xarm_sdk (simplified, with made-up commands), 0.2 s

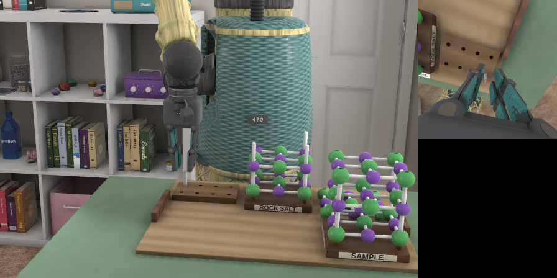R 606 -195 86, 0 0 -100, -12 -99 0, 22. Camera 1872 -120 490, -96 -1 -27, -2 100 1
arm.set_servo_cartesian([605.8, -195.5, 86.4, -179.7, 0.2, -7.1])
arm.set_gripper_position(165)

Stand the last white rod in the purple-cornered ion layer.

arm.set_servo_cartesian([605.2, -195.0, 83.2, -179.8, 0.2, -7.1])
